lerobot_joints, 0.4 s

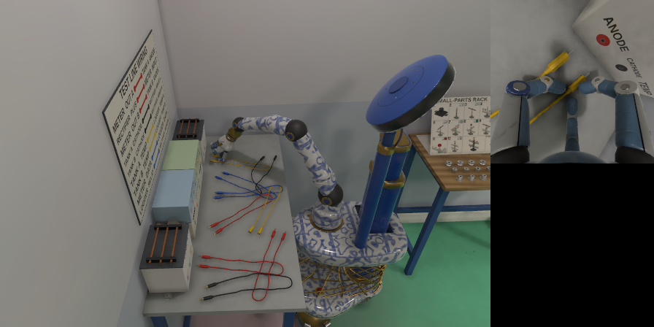R joints 30 28 -10 85 24 40 25, 585 -339 9, 50 -15 -85, 15 -95 26, 23, tips 0 -20 133, 17 10 133, -17 10 133. Torso joints 289. Base. Camera 423 1134 1134, 1 -78 -63, -100 1 -3
{"j1.pos": 29.7, "j2.pos": 27.6, "j3.pos": -10.1, "j4.pos": 84.8, "j5.pos": 23.7, "j6.pos": 40.3, "j7.pos": 25.3, "grip.pos": 16, "thumb_x.pos": 0.0, "thumb_y.pos": -19.8, "thumb_z.pos": 133.0, "index_x.pos": 16.8, "index_y.pos": 9.9, "index_z.pos": 132.8, "middle_x.pos": -16.7, "middle_y.pos": 9.7, "middle_z.pos": 132.8, "t1.pos": 288.8, "forward.pos": 0.0, "left.pos": 0.0, "turn_left.pos": 0.0}

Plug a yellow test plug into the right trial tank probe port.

{"j1.pos": 29.9, "j2.pos": 27.8, "j3.pos": -10.0, "j4.pos": 84.8, "j5.pos": 23.9, "j6.pos": 40.1, "j7.pos": 25.0, "grip.pos": 16, "thumb_x.pos": 0.0, "thumb_y.pos": -19.2, "thumb_z.pos": 132.2, "index_x.pos": 17.0, "index_y.pos": 10.0, "index_z.pos": 132.9, "middle_x.pos": -16.9, "middle_y.pos": 9.8, "middle_z.pos": 132.9, "t1.pos": 288.7, "forward.pos": 0.1, "left.pos": 0.1, "turn_left.pos": 0.0}
